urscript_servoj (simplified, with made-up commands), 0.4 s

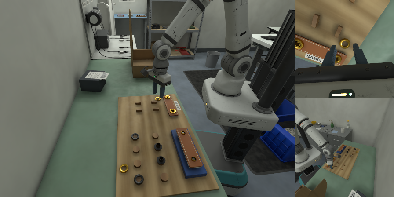R joints -24 19 125 0 36 -25, 437 167 47, -1 0 -100, 74 -67 -1, 40. Torso joints 410. Camera 396 825 501, 11 -80 -60, -99 -16 3
servoj([-0.4131, 0.3289, 2.1832, 0.0087, 0.6342, -0.4296])
rq_move(162)
set_torso([0.410])

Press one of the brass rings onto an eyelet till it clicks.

servoj([-0.4131, 0.3694, 2.1943, 0.0092, 0.5831, -0.4306])
